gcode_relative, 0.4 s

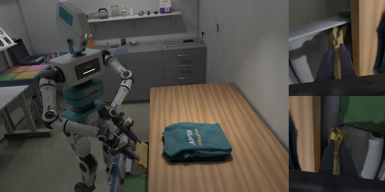R 641 -162 794, 42 43 -80, -69 -43 -59, 11. L 553 -33 795, 55 24 -80, 64 49 59, 12. Base. Camera 1357 -878 1697, -58 68 -44, 79 61 -9

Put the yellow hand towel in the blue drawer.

T1 G91 G1 X-14.5 Y-10.5 Z2.4 A-1.7 B2.5 C0.0 S6.5
T2 G91 G1 X-14.2 Y-10.0 Z2.3 A-1.8 B2.4 C-0.1 S6.6
